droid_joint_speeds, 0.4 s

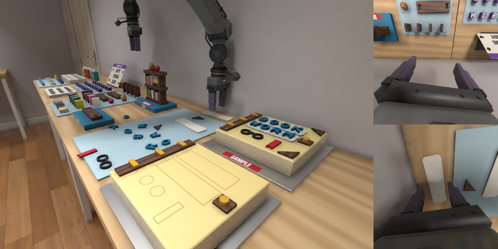R joints 70 12 -112 41 -58 6 18, 585 -200 48, 0 1 -100, -96 -27 -1, 59. L joints -48 129 19 110 -49 12 138, 430 405 267, 0 0 -100, 0 100 0, 94. Torso joints 772. Base. Camera 89 -811 287, 45 80 -39, 87 -50 -1

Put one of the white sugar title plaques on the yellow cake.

[-0.15, -0.19, -0.08, -0.40, 0.10, 0.13, -0.11, 0.38, 0.00, 0.00, 0.00, 0.00, 0.00, 0.00, 0.00, 0.00, 0.000, 0.000, 0.000, 0.000]
